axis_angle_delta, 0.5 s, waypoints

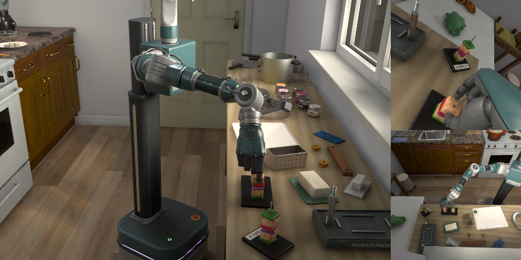R 718 -473 939, 9 5 -99, 47 -88 0, 13, tips 16 28 124, 15 66 125, 7 45 62, -10 43 56, -22 42 51. Base. Camera 1142 -1424 1500, -51 77 -38, 83 56 1

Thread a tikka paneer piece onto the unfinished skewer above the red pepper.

position: 0.0 0.0 0.2; rotation: 0.14 0.99 -0.02 0.2; gripper: 1.6; thumb: 0.0 -0.3 0.0; index: 0.0 0.2 0.0; middle: 0.0 0.0 0.0; ring: 0.0 0.0 0.0; little: 0.0 0.0 0.0
